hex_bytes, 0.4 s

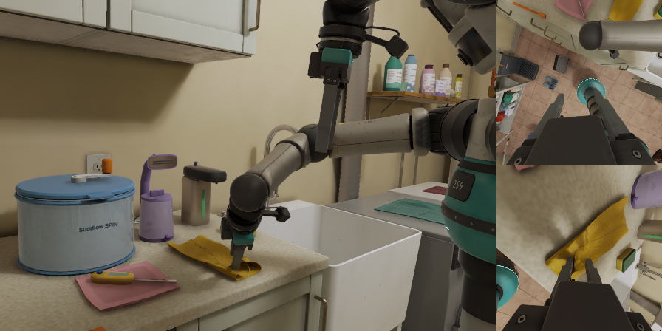R -16 321 819, -10 79 61, -15 -61 77, 24. L 122 40 598, -9 100 2, 31 1 95, 59. Camera 352, 1 13 99, 100 -4 0

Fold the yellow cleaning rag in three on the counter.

804825757800800800B2F80080080080080080042F
